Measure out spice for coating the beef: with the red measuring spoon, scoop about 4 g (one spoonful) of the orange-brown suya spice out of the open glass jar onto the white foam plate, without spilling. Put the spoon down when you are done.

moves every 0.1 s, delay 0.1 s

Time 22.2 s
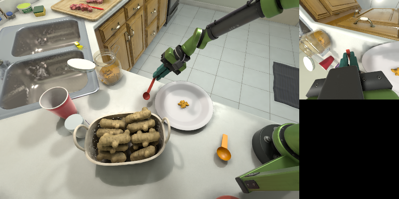C558 R511617357438578491577559476010e592520324

R486512502488501486500
R486513502488501487500
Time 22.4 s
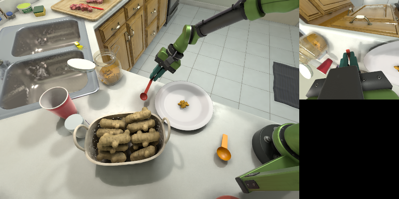C558 R508620357447583484583547471010e585524324

R487513502488500487500
R488513501488500487500
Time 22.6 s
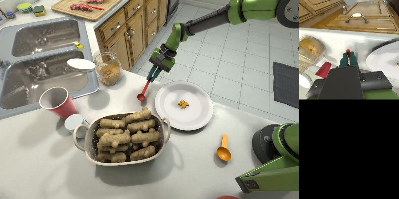C558 R505623358455586476587536466010e578529325

R489513501489499487500
R491513501489499487500
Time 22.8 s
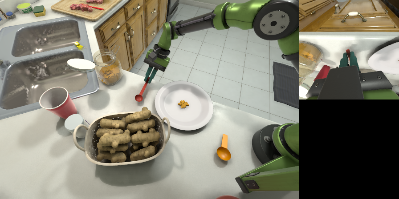C558 R502626358467588466591520464010e570541328

R493512501489499487500
R495509501491499490500
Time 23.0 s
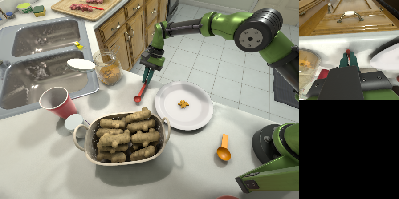C558 R501628359474588461592511463010e568546329

R497506499494499494500
R499502500497499497500
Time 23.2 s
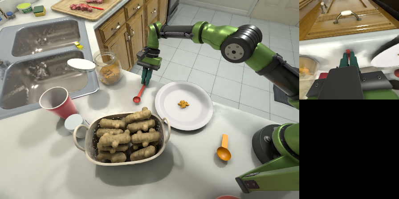C558 R500630359481587455593502464010e565557332

R499500500
R499500500
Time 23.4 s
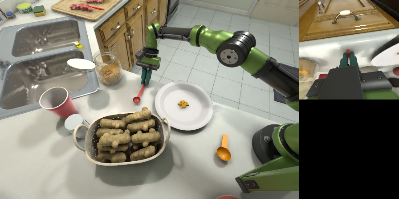C558 R500630359482587454593500464010e564562332

hold
R500500500500500500518
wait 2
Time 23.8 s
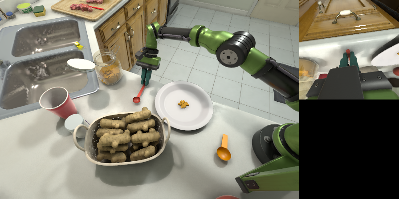C558 R500630359482587454593500464010e564562332

hold
hold
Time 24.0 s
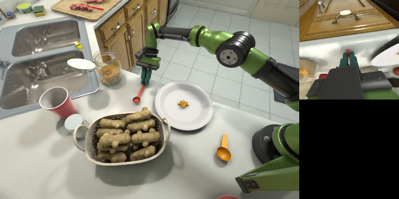C558 R500630359482587454593500464017e564562332

hold
R500499500
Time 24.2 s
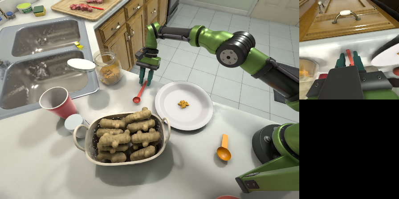C558 R500630359482587454593500464028e564562332

R501492501
R502483502500500500516
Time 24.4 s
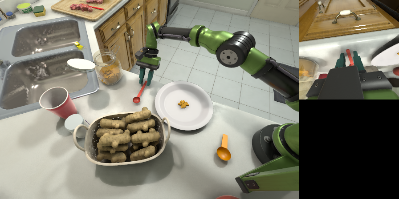C558 R500630359482587454593500464028e564562332

R505473504
R509466504500500500535
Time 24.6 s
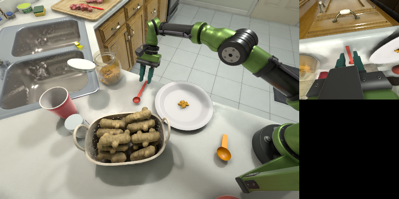C558 R500625359482587454593500464029e565560332

R514465505
R517468505500500500520
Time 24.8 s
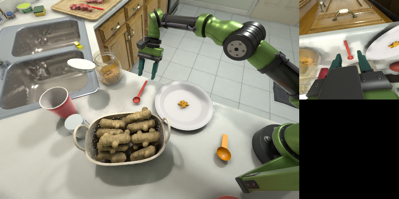C558 R503618360482587454593500464058e566555332

R515475504
R512484503
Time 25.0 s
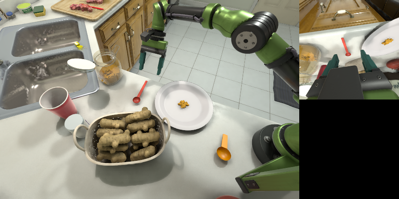C558 R507611361482587454593500464070e568549332

R507493502
hold
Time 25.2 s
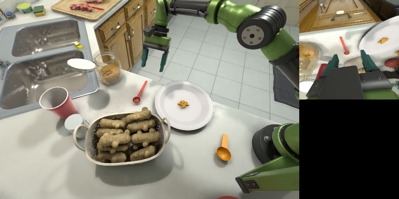C558 R509608362482587454593500464070e570545331

R500500500
hold
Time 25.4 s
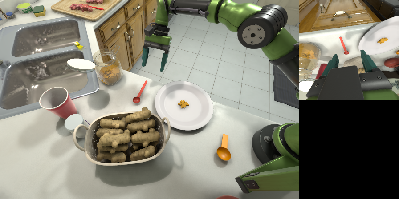C558 R509608362482587454593500464070e570546331

hold
hold
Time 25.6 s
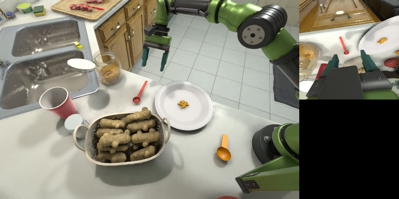C558 R509608362482587454593500464070e570546331

hold
hold
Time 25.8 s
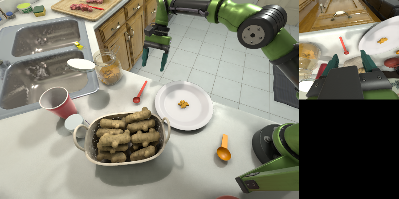C558 R509608362482587454593500464070e570546331

hold
hold
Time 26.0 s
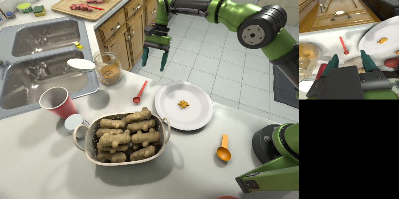C558 R509608362482587454593500464070e570546331

done
